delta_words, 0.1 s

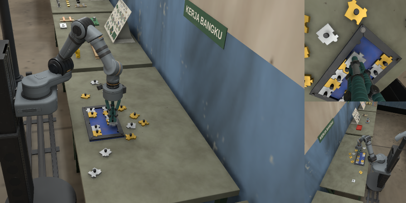R -145 1019 1486, 0 100 0, 13 0 -99, 12. Base. Camera 1074, 3 52 86, 100 -6 0

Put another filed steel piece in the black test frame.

R left 2 down 7 near 2 tipaway 0 close 12 B500500500
